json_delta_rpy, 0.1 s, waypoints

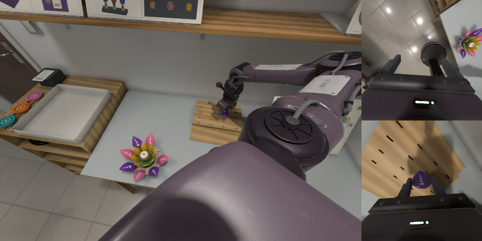R 303 -609 90, 8 -16 -98, -15 -98 15, 50. L 429 278 422, 0 0 -100, 0 -100 0, 110. Base. Head -45 54. Camera 107 -54 716, 42 -42 -81, -71 -71 0

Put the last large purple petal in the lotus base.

{"right": {"position": {"x": 7.1, "y": 31.4, "z": -1.3}, "rotation": {"roll": -1.0, "pitch": 5.3, "yaw": 24.4}, "grip": 0.37}, "left": {"position": {"x": -1.1, "y": 0.3, "z": 0.4}, "rotation": {"roll": -0.1, "pitch": -0.1, "yaw": 0.0}}, "base": {"forward": 0.1, "left": 0.1, "turn_left": 0.0}, "head": {"pan": 0.8, "tilt": 0.0}}
